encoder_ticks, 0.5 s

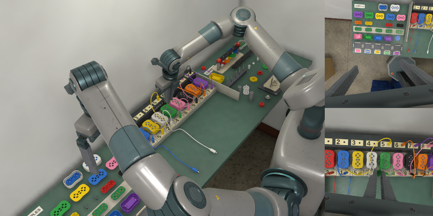R joints 115 31 -114 98 -82 78 -98, 659 -190 183, 17 -12 -98, -32 -94 6, 11. L joints 154 42 -127 78 -49 110 -151, 523 379 522, 0 0 -100, 0 -100 0, 128. Torso joints 615. Base. Camera 68 801 1264, 38 -60 -70, -88 -48 -7
3361,2397,747,3166,1118,2941,930,11,3800,2521,605,2937,1488,3303,325,128,615,0,0,2048

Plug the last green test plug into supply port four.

3302,2329,665,3114,813,2832,1101,0,3800,2521,605,2937,1489,3304,325,128,615,0,0,2048
